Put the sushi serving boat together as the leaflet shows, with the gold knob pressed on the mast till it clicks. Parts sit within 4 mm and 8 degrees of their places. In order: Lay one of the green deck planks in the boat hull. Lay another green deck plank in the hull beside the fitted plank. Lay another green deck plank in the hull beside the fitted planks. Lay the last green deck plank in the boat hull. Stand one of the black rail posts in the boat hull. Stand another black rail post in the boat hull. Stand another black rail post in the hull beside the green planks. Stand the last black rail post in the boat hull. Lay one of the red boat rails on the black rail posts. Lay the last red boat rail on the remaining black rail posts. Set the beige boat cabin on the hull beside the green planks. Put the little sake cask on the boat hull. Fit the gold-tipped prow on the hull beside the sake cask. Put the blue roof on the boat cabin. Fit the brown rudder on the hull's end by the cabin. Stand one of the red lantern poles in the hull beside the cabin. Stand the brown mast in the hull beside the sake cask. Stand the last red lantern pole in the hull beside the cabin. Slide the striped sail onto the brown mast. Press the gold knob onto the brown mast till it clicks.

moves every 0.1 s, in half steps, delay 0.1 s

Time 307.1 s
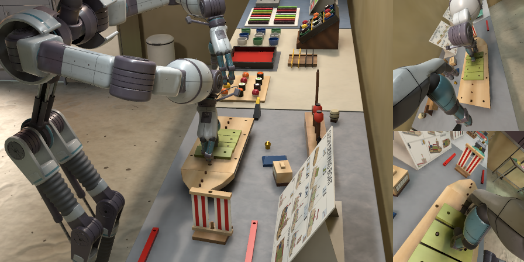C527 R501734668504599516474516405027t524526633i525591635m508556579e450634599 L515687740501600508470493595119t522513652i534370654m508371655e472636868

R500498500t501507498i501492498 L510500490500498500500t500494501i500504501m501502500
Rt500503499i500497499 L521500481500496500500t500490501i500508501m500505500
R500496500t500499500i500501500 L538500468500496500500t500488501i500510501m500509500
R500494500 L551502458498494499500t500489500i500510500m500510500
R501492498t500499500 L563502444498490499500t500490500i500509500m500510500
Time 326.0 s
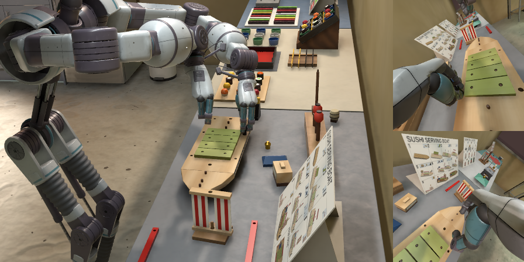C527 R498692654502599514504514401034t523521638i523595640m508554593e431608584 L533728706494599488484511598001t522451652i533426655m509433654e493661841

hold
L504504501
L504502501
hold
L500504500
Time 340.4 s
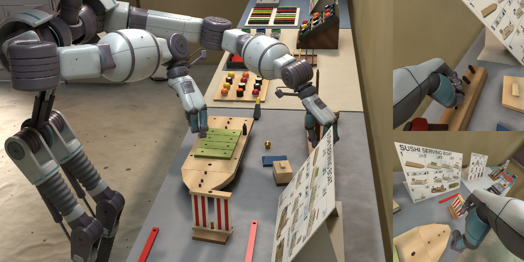C527 R490687621501599511531510405034t523521638i523595640m508554593e396609565 L593727660499600500430499572008t522459653i534432655m509429655e513659773

Lt500497499m500502499
Lt501491497i499503499m499503497
Lt502485495i499505498m499505496
Li499506497m499507496
Lt501487496m499508496
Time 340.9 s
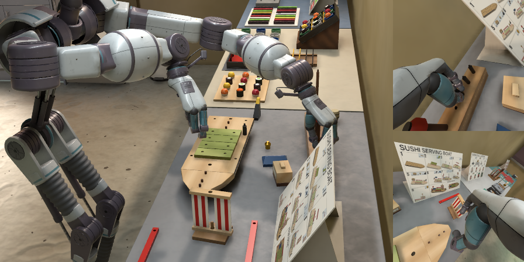C527 R490687621501599511531510405034t523521638i523595640m508554593e396609565 L593727660500600500430499572003t522456653i534435655m509430655e513659773

hold
Li498504499m500509497
hold
hold
hold
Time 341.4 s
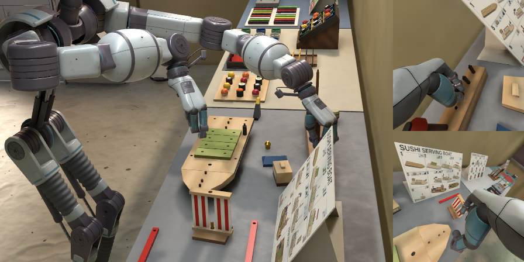C527 R490687621501599511531510405034t523521638i523595640m508554593e396609565 L593727660500600500430500572001t522455652i533437654m509430655e513659773

L500488500
L497472500
L492454501500504500500
L480446500500510500500
L453448500500516500500e504476535
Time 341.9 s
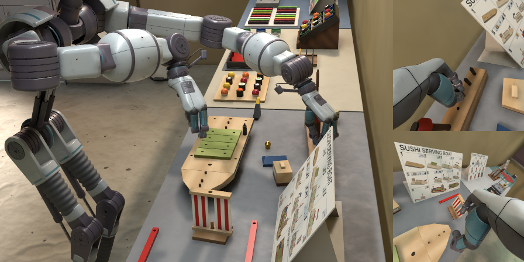C527 R490687621501599511531510405034t523521638i523595640m508554593e396609565 L592722660500600500431500572001t522455653i533437654m509430655e513657775

L424460502500520503500e502480548
L404476502500522503500e498490553
L397482502499524502500e497496552
L396490500499524502500e496500546
L396496500500524503500e495502541
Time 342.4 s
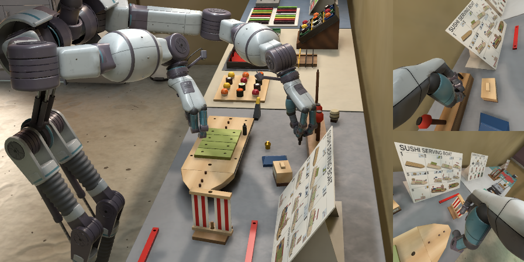C527 R490687621501599511531510405034t523521638i523595640m508554593e396609565 L573713660500600500445500583001t522455653i533437654m509430655e514653786

L396498500500524503500e495504534
L396500500500524503500e495504531
L393504501500524503500m499509495e494506525
L394508502500524503500e493508522
L397512502500524503500e494510518
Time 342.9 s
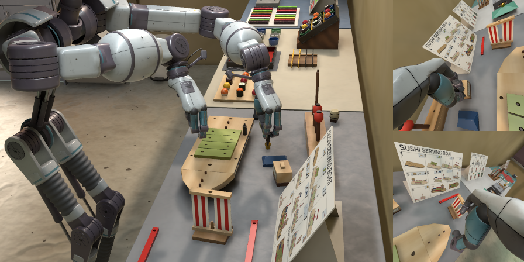C527 R490687621501599511531510405034t523521638i523595640m508554593e396609565 L546712660500600500463500593001t522455653i533437654m509430655e512654796

L403520501500524503500e495514514
L418526500500520503500e496516509
L438530500500516503500
L464532501500512503500
L486526499
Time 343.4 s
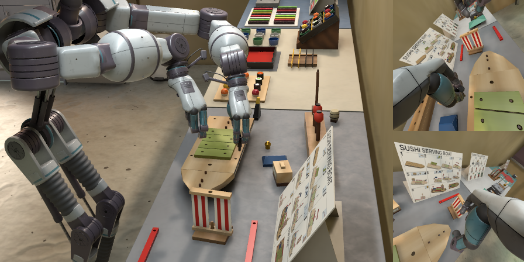C527 R490687621501599511531510405034t523521638i523595640m508554593e396609565 L523717661500600500481500598001t522455653i533437654m509430655e511657799

L498518499
L498512499
hold
L500502500
hold
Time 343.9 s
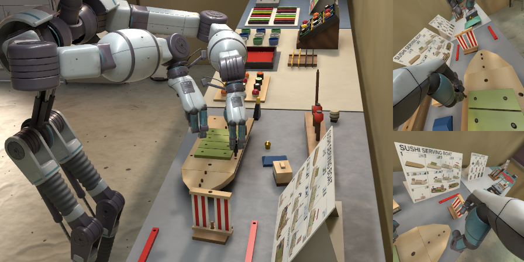C527 R490687621501599511531510405034t523521638i523595640m508554593e396609565 L521721660499600500484500599001t522455653i533437654m509430655e510660799

hold
Lt500488497m499510496
hold
L500500500501500498500
L496504499501500496500
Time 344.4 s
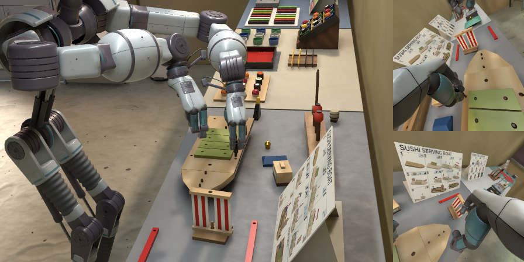C527 R490687621501599511531510405034t523521638i523595640m508554593e396609565 L521721660499600500484500599001t522456653i533437654m508431655e510660799

L491508499500500490500
L491512499500500490500
L494510501
L499512502
L502512501
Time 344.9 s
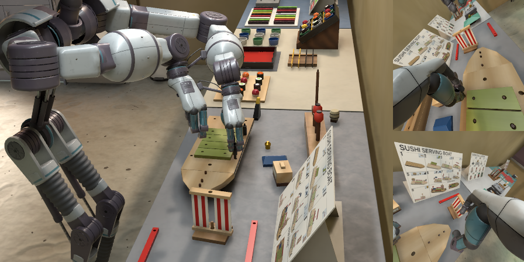C527 R490687621501599511531510405034t523521638i523595640m508554593e396609565 L520723660505600500484500599001t522455653i533437654m508431655e510661799

L500512500
L500512500
L500512500
L500512500
L498512499t500488496i500503499m500510495
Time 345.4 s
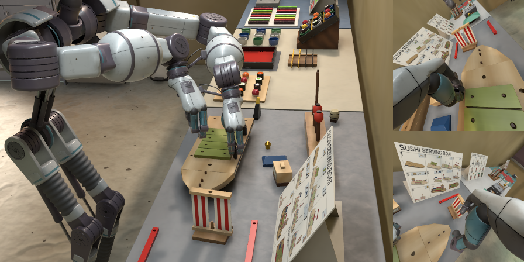C527 R490687621501599511531510405034t523521638i523595640m508554593e396609565 L520726660505600500484500599001t522455653i533437654m508431655e510662799

L500512500e501498498
L500508500
hold
L500500500
hold
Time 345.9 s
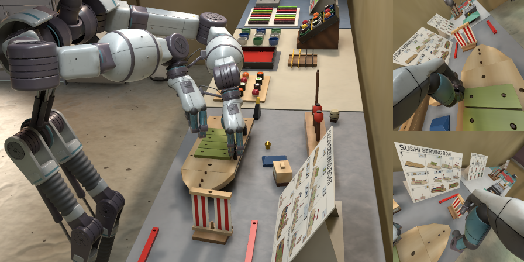C527 R489687621501599511531510405034t523521638i523595640m508554593e396609565 L520727660505600500484501599001t522456653i534437654m509431655e510662799

hold
hold
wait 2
Lt500493498i499501499m500505497
Lt500499500i500501500m500501500
Lt500501500i500499500m500499500
